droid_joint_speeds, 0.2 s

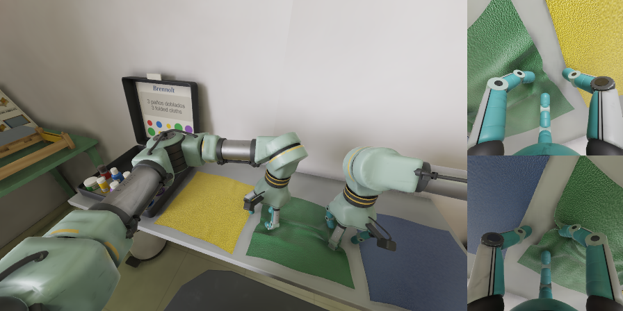R joints 98 34 -100 112 126 -106 21, 450 -151 17, 0 -9 -100, -1 100 -9, 52, tips 0 -33 147, 29 17 146, -30 19 146. L joints 84 19 -82 106 -141 128 131, 447 53 15, 0 8 -100, -1 100 8, 48, tips 0 40 147, 24 -14 145, -25 -14 145. Torso joints 245. Base. Head 20 36. Camera 107 29 476, 76 28 -59, 34 -94 0

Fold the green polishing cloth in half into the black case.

[0.00, 0.00, 0.00, 0.00, 0.00, 0.00, 0.00, 0.55, 0.000, 0.000, 0.000, 0.000, 0.000, 0.000, 0.003, -0.005, 0.001, 0.00, 0.00, 0.00, 0.00, 0.00, 0.00, 0.00, 0.71, 0.000, 0.007, 0.000, -0.057, 0.034, -0.012, 0.052, 0.031, -0.011, 0.000, 0.000, 0.000, 0.00, 0.00, 0.00]
